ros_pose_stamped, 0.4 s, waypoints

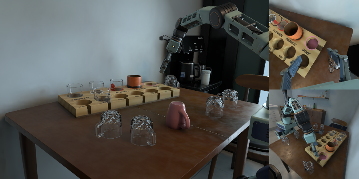R 719 -218 140, 30 21 -93, 57 -82 0, 106. Camera -81 898 373, 65 -71 -26, -73 -68 2
pose: {position: {x: 0.7188, y: -0.2178, z: 0.1404}, orientation: {x: -0.937, y: -0.296, z: -0.177, w: 0.054}}
gripper: {position: 0.1062}

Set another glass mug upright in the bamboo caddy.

pose: {position: {x: 0.7252, y: -0.3111, z: 0.1283}, orientation: {x: -0.946, y: -0.091, z: -0.309, w: 0.028}}
